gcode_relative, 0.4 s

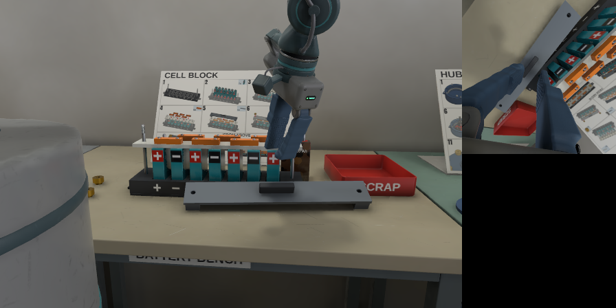R 316 -434 936, 35 12 -93, 89 27 37, 28. Base. Camera -311 -275 1079, 96 -11 -25, -12 -99 -1

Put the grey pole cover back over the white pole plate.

G91 G1 X9.7 Y-8.2 Z-47.7 A0.9 B-2.8 C-19.8 S28.0
